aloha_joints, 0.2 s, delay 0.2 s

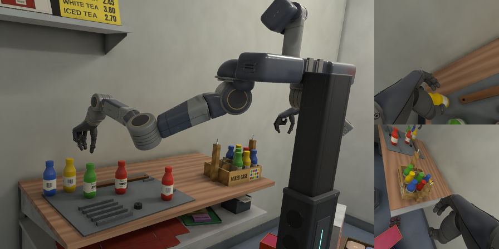R joints 92 66 -58 73 91 -97 -66, 373 -529 247, 0 0 -100, 74 67 0, 38, tips 15 21 124, 24 73 125, 7 73 125, -9 40 66, -21 39 60. L joints 60 68 -67 61 54 -61 9, 612 480 191, 0 -1 -100, -97 -24 0, 41, tips 15 -19 124, 24 -75 125, 7 -75 125, -10 -40 66, -21 -39 60. Torso joints 701. Base. Camera -626 956 564, 77 -61 -19, -61 -79 8
[1.055, 1.182, -1.178, 1.069, 0.950, -1.061, 0.159, 0.43, 0.015, -0.019, 0.124, 0.024, -0.075, 0.125, 0.007, -0.075, 0.125, -0.010, -0.040, 0.066, -0.021, -0.039, 0.060, 1.605, 1.151, -1.005, 1.270, 1.588, -1.696, -1.150, 0.39, 0.015, 0.021, 0.124, 0.024, 0.073, 0.125, 0.007, 0.073, 0.125, -0.009, 0.040, 0.066, -0.021, 0.039, 0.060, 0.701, 0.000, 0.000, 0.000]

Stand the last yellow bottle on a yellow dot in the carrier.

[0.973, 1.213, -1.114, 0.766, 0.965, -0.957, 0.061, 0.43, 0.015, -0.019, 0.124, 0.024, -0.075, 0.126, 0.006, -0.075, 0.125, -0.010, -0.040, 0.066, -0.021, -0.039, 0.060, 1.606, 1.152, -1.005, 1.270, 1.588, -1.697, -1.151, 0.39, 0.015, 0.020, 0.124, 0.024, 0.073, 0.125, 0.007, 0.073, 0.125, -0.010, 0.040, 0.065, -0.021, 0.039, 0.059, 0.701, 0.000, 0.000, 0.000]
